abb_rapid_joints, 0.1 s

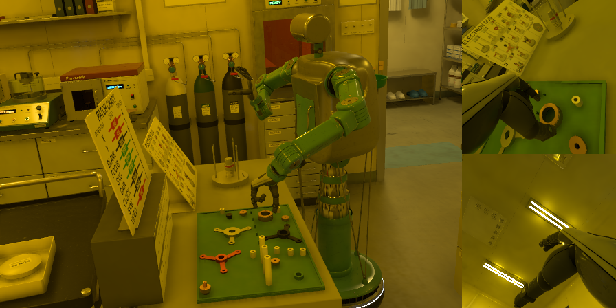R joints 40 70 -80 139 -105 -93 111, 377 -251 347, 93 0 36, -36 0 93, 96, tips 15 -12 123, 21 106 124, 4 106 125. L joints 79 71 -90 61 132 -58 -77, 489 504 51, 0 0 -100, -64 77 0, 38, tips 15 -10 124, 15 -83 125, 6 -43 75. Torso joints 328. Base. Camera 891 1845 702, -21 -93 -31, -97 24 -8
T_ROB_R: MoveAbsJ [40.5,70.3,-80.4,139.2,-105.3,-92.5,111.4], vmax, fine, tool0;
T_ROB_R: g_MoveTo 96.0;
T_ROB_R: Set_thumb [15.0,-12.1,123.1];
T_ROB_R: Set_index [21.2,105.7,124.2];
T_ROB_R: Set_middle [4.0,106.4,125.3];
T_ROB_L: MoveAbsJ [78.6,71.2,-90.3,61.0,131.8,-58.4,-77.2], vmax, fine, tool0;
T_ROB_L: g_MoveTo 38.1;
T_ROB_L: Set_thumb [15.1,-10.2,124.4];
T_ROB_L: Set_index [15.0,-83.2,125.2];
T_ROB_L: Set_middle [6.1,-43.5,74.5];
Set_torso [327.9];
Set_base [0.0,0.0,0.0];

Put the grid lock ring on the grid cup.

T_ROB_R: Set_thumb [15.0,-12.0,123.1];
T_ROB_R: Set_index [21.2,105.6,124.3];
T_ROB_R: Set_middle [4.0,106.3,125.3];
T_ROB_L: MoveAbsJ [76.1,70.0,-89.9,59.3,133.1,-57.3,-79.4], vmax, fine, tool0;
T_ROB_L: g_MoveTo 37.8;
T_ROB_L: Set_thumb [15.1,-10.6,124.4];
T_ROB_L: Set_index [15.1,-83.2,124.7];
T_ROB_L: Set_middle [6.1,-43.5,74.6];
Set_base [0.0,0.2,0.0];
